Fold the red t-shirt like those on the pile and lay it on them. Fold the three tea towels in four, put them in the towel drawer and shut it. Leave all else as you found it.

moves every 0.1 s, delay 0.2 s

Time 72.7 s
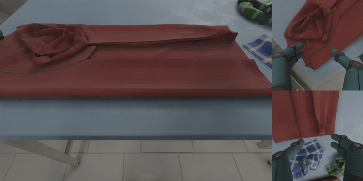C554 R567525326500599513500487599068t500457646i512542647m488542647e618454266 L440520304501596527565520427069t500544646i512457647m488458647e378484248 E500554

hold
hold
R499504504497500500500t500498500i500502500m500501500 L502504512495503501500t500503500i500497500m500497500
R498507508495500500500i500503500m500502500 L503508525490507501500t500504500i500496500m500496500
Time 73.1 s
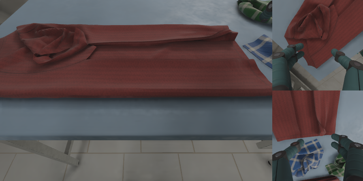C554 R567525327500599510500490599069t500456646i512542647m488543647e617454267 L439519304500597525562520424069t500544646i512457647m488457647e379483250 E500554

R498509510494500500500 L504509530488508500500t500506500i500494500m500494500
R498509510494500500500t500498500i500503500m500502500 L503508529488508500500t500504500i500496500
R498508509495500500500m500502500e486503511 L503508528489509500500t500506500i500494500m500494500
R498508509495500500500t500497500m500502500 L504508528489509500500t500504500i500496500m500496500e524490526
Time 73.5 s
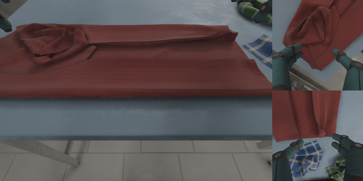C554 R566528330500600503500497600073t500455646i512545647m488544647e613456270 L440523314502599510554508416079t500549646i512453647m488453647e385483257 E500554

R498509509494500500500m500502500 L504508529489508501500t500506500i500494500m500494500e527488527
R498509509494500500500t500498500i500502500m500502500 L503508531489508501500t500503500i500497500m500497500
R498509509495500500500m500502500 L503509530489508501500t500506500i500494500m500494500
R498509508495500500500 L503509527490508500500
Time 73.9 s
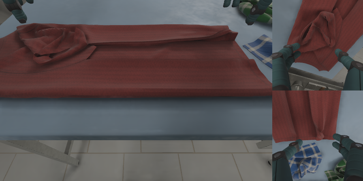C554 R565531334500600494500506600077t500452646i512546647m488546647e606458275 L442526326501600492542493410090t500554646i512447647m488447647e396480269 E500554

R499512504 L502513515494505500500
R499515499 L501518503
R500516497 L500520497
R500516497 L500520496
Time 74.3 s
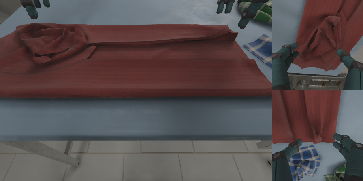C554 R564536336500599488500512599079t500452646i512548647m488548647e600462279 L443531335500598479534481408099t500559646i512442647m488442647e412477279 E500554

R500516497 L501519497
R500515497 L502518497
R500510495 L502512493
R500504493 L503505489
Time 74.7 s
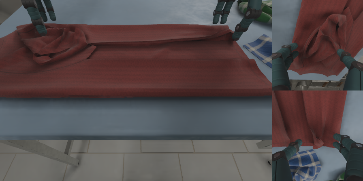C554 R564543335500599489500511599079t500451646i512548647m488548647e600466278 L444540333500598480534481408100t500559646i512442647m488442647e412482278 E500554

R500501492 L504501487
R500502492 L504501486
R500502492 L504502486
R500501492 L504502486
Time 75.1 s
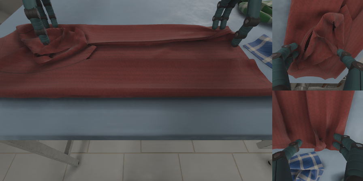C554 R564545331500599489500511599079t500451646i512548647m488548647e602467277 L446542328500598480534482408100t500559646i512442647m488442647e409485274 E500554

R500501492 L504501486
R500501492 L504501486
R500500491 L505501485
R500500490 L506501483e491502493
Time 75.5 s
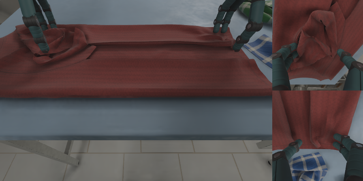C554 R564546328500599489500511599079t500451646i512548647m488548647e604467276 L447543323500598481534482408100t500559646i512442647m488442647e406487272 E500554

R500500489 L506500482
R500500489e506495496 L506500481
R500501489 L506500481
R500500490 L505500482e491498495
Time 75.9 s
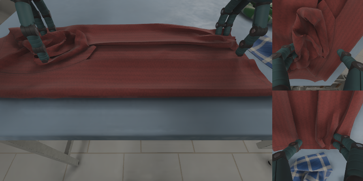C554 R564546324500599489500511599079t500451646i512548647m488548647e607467274 L450543315500598481534482408100t500559646i512442647m488442647e402488269 E500554

R501500489 L505501482e490494497
R500500489 L506500482e492496496
R500500489 L506500482
R500500489 L506500482
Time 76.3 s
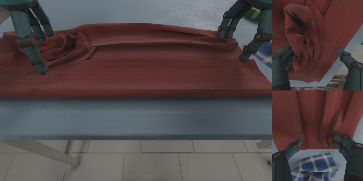C554 R564546319500599489500511599079t500451646i512548647m488548647e610465272 L452543307500598481534482408100t500559646i512442647m488442647e399488267 E500554

R500500489 L506500482
R500499490 L506500482i500501500
R500500490 L506500481
R500500489 L506500482
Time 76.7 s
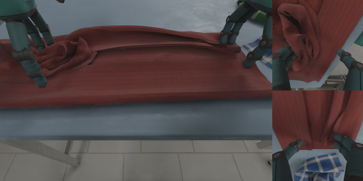C554 R564546314500599489500511599079t500451646i512548647m488548647e613464269 L455543298500598481534482408100t500559646i512441647m488442647e396489264 E500554

R500500489 L506500482
R500500490 L506500482
R500500490 L506500482
R500498490 L505499483
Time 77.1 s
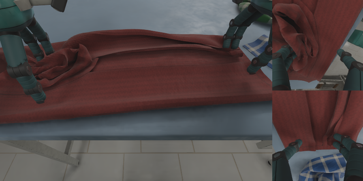C554 R564546310500599489500511599079t500451646i512548647m488548647e615464268 L458543291500598481534482408100t500559646i512442647m488442647e395491263 E500554

R499487493 L500489489e492486502
R497476496 L494478495e489475504
R496471498 L492472498e490478502
R496470499 L492472498e490476502
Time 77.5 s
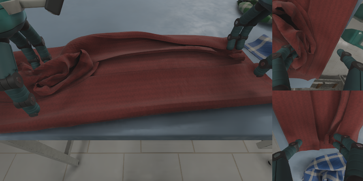C554 R564542306500599489500511599079t500451646i512548647m488548647e617462266 L458540285500598481534482408100t500559646i512442647m488442647e393489262 E500554

R496471498 L492473499e490472503
R497473498 L493475499e492477501
R499484499 L496485499
R499495500 L499495500
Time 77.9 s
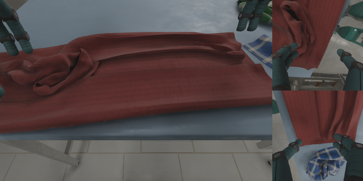C554 R562528305500599489500511599079t500451646i512548647m488548647e619455265 L455527284500598481534482408100t500559646i512442647m488442647e388476263 E500554

hold
hold
hold
hold
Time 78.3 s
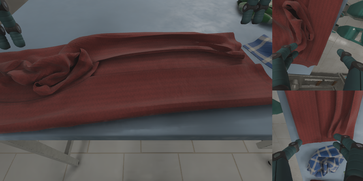C554 R562527305500599488500512599079t500451646i512548647m488548647e619454265 L454525284500598480534482408100t500559646i512442647m488442647e388475263 E500554

hold
R500500500 L500500500
hold
R500501501501500500500t500502500i500499500m500499500 L500501500501496500500t500497500i500503500m500503500
R500503502503500500500t500508500i500495500m500494500 L499503501502489501500
R501504503505500500500t500504500i500496500m500495500 L499505502502484502500t500496500i500505500m500503500
R501504503506500500500t500499500i500500499m500499500 L500505502503482502500t500497500i500505500m500504500
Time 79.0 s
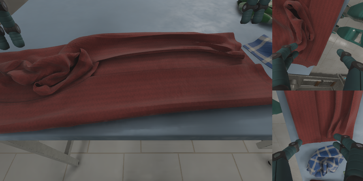C554 R562527305500599490500510599078t500452646i512548647m488547647e619454265 L454526284500598481538482409098t500558646i512443647m488443647e387475263 E500554

R501504503506500500500t500507499i500493500m500494500 L500505502503482502500t500497500i500505500
R501504503505500500500t500502500i500497500m500497500 L500505502503482502500i500505500m500504500
R501505504505500500500t500504500i500495500m500495500 L500505502502483501500t500491500i500505500m500509500
R501505504505500501500t500504500i500497500m500497500 L500505502502483501500i500505500m500504500
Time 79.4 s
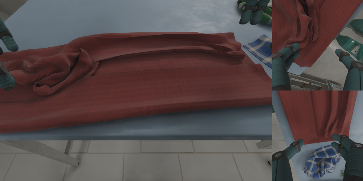C554 R562529307500600499500501600065t500459646i512542647m488541647e620455264 L454528285502599486565488425088t500554646i512450646m488447647e386476261 E500554

R501504503505500500500t500511498i500492499m500492499 L499505502503482502500t500491500i500505500m500509500
R501504503506500500500t500501500i500499500m500499500 L500505501503483502500t500494500i500505500m500504500
R501505503506500500500t500507499i500493499m500493499 L500505501503483502500t500494500i500505500m500504500
R501505503505500500500t500500501i500497500m500497500 L500505502503482502500t500495500i500505500m500504500
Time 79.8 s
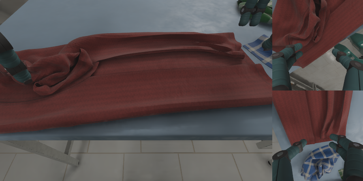C554 R563531309500600506500494600054t500466645i512537646m488536646e621455263 L454530286503599490581492442073t500545646i512455646m488455647e385477260 E500554

R500504504505500500500t500503500i500495500m500495500e502498498 L500505502502482502500i500505500m500504500
R501504504506500500500t500502500i500499500m500499500 L500505502502483502500t500496500i500505500m500505500
R501504504506500500500t500510498i500494499m500494499 L500505502503483502500t500495500i500505500m500510500
R501505503505500501500t500501500i500499500m500499500 L500506502503483502500t500495500i500505500m500505500
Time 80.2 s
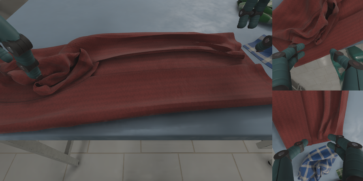C554 R563533311500599516500484599047t500468645i512532646m488532646e623455261 L454533287502600495595496468061t500539646i512461646m488460647e385480259 E500554

R500504503505500501500t500506499i500494500m500494500 L500505502502482501500t500495499i500505500m500505499
R501504503505500500500t500501501i500498501m500498501 L500505502502482501500t500495499i500505500m500506499
R501506503504500500500i500496501m500497501 L500506501502487502500t500495500i500505500
R500510502t500505499i500496499m500496499 L500509500501494501500i500505500m500505500
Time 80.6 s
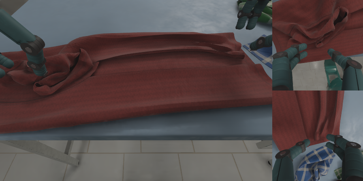C554 R564535312500598522500478598038t500473644i512529646m488528646e623456260 L454535288501600498600499491050t500534645i512466646m488466647e385481258 E500554

R500513502501500500500t500514496i500489497m500489497 L500510501t500497500i500502500m500502500
R500513502t500499500i500499500m500499500 L500511501t500490498i500508499m500507499
R500510501t500494502m500503501 L500508500t500497500i500502500m500502500
R500505500 L500504500t500502500m500499500
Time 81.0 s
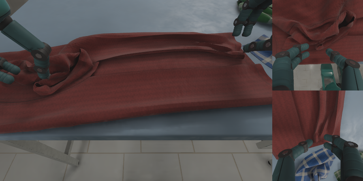C554 R564539313500597525500475597022t500482643i512521645m488521645e623459260 L454539288500600500600500500041t500529645i512471647m488472646e386484258 E500554

Lt500505501
hold
Li500499500
R500502500 L500502500
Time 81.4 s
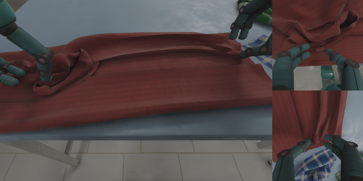C554 R564541314500597525500475597034t500474646i512525646m488525646e623460260 L454540288500600500600500500039t500529645i512473646m488472646e386485257 E500554

R500504500 L500505499
R500506500 L500508499
R499506500 L500508499
R499506500 L500508499
R500506500 L500508499
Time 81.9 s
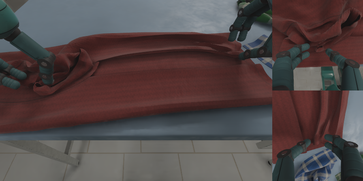C554 R564543314500597525500475597035t500474646i512525646m488525646e623461260 L454542288500600500600500500040t500529645i512472646m488472646e386486257 E500554

R500507500 L500509499
R500507500 L500509499
R500505500 L500506500
L500503500
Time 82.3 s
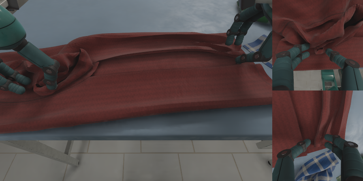C554 R564546314500597525500475597035t500473646i512525646m488525646e622463261 L454546288500600500600500500040t500529645i512472646m488472646e386488256 E500554

hold
hold
Rt500503499i500498500m500499500 Lt500497499i500502500m500502500
Rt500509498i500494499m500494499 Lt500489497i500508498m500508498
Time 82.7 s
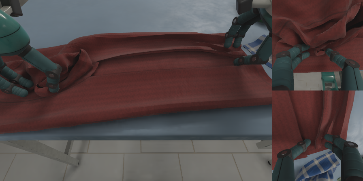C554 R564547314500597525500475597035t500474646i512525646m488525646e622464261 L454548288500600500600500500040t500529645i512472646m488472646e386489256 E500554

Rt500515495i500489497m500489497 Lt500481494i500514496m500514497
Rt500514495i500489497m500489497 Lt500482494i500515496m500514496
R500501501t500512496i500490497m500489497 Lt500485495i500513497m500513497
Rt500491504i500505503m500505503 Lt500494499i500507499m500507499
Rt500491505i500505503m500506503 Lt500500502i500503501m500502501
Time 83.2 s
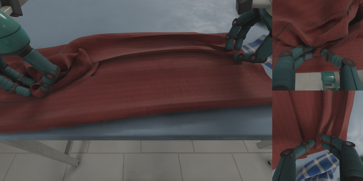C554 R564547314500597525500475597012t500487641i512516644m488516644e622464261 L454548288500600500600500500012t500512640i512484643m488484643e386489256 E500554

Rt500491504i500506503m500505503 Lt500504504i500499502m500499502
Rt500500501i500499500m500499500 Lt500504503m500498502
R500501499t500509497i500493498m500493498 Lt500504503i500498502m500498502
Rt500515494i500488496m500488496 Lm500498502
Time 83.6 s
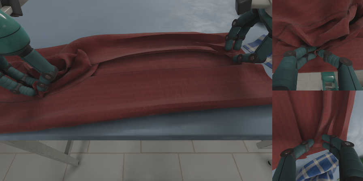C554 R564547314500597525500475597020t500481645i512518646m488519646e622464261 L454548288500600500600500500002t500509641i512490644m488489643e386489256 E500554

Rt500513495 Lt500503502i500498502
Rt500495503i500502502m500502502 Lm500499501
Rt500496503i500503502m500503502 Lt500502501i500498501m500499500
R500500501t500502500i500498500m500498500 Lt500502501m500499501
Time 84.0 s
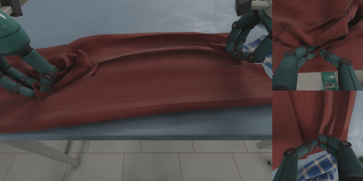C554 R564548313500597525500475597000t500494640i512509643m488509643e622464261 L454548288500600500600500500008t500512644i512488645m488486646e386489256 E500554

Rt500512495i500491497m500491497 Lt500497499i500502499m500503499
R499501500t500496502i500502501m500501501 Lt500492497i500506498m500507498
Rt500497502i500501501m500501501 Lt500489495i500508497m500509496
Rt500501500i500499500m500498500 Lt500492497m500507498
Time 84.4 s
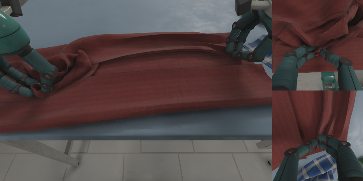C554 R564548314500597525500475597000t500494642i512508644m488508644e622464261 L454548288500600500600500500010t500514645i512488646m488486646e386489256 E500554

Rt500506498i500495499m500495499 Lt500494497i500506498m500505498
Rt500510496i500492497m500492497 Lt500489495i500510496m500509496
Rt500497502i500502501m500502501 Lm500509496
Rt500501500i500499500m500499500 Li500508497m500508497
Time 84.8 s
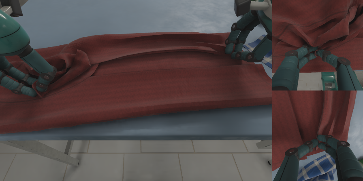C554 R564548314500597525500475597000t500494643i512507645m488507645e622464261 L454548288500600500600500500000t500506642i512492644m488492644e386489256 E500554

Rt500506497i500495498m500495498 Lt500488494i500510496m500511496
Rt500514493i500489495m500488495 Lt500485491i500513494m500513494
R500501500t500519490i500485493m500485493 Lt500484491i500514494m500514494
Rt500518490m500485493
Ri500486493 Lt500483491
Rt500517489m500484492 Li500514493m500514493
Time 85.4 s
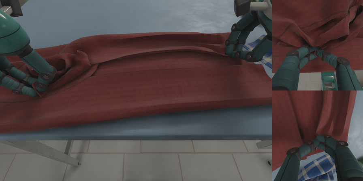C554 R564548314500597525500475597000t500496643i512505644m488506645e622465261 L454548288500600500600500500000t500505642i512494644m488493644e386489256 E500554

R500499500 L500499500
R500496501 L500494501t500483490m500515493
R500492502 L500488503
R501490501t500517490 L500486503
R501490501 L500486503e499490505
R500491501 L500486503
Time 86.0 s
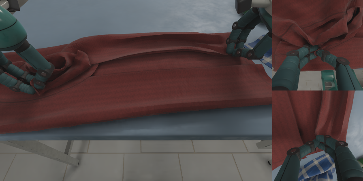C554 R563546314500597525500475597000t500496642i512504644m488506645e622464261 L454545288500600500600500500000t500505642i512494644m488493645e386487256 E500554

R500491501 L500486503
R500490502 L500486503
R500491502e499492501 L500487503
R500495501 L500492501
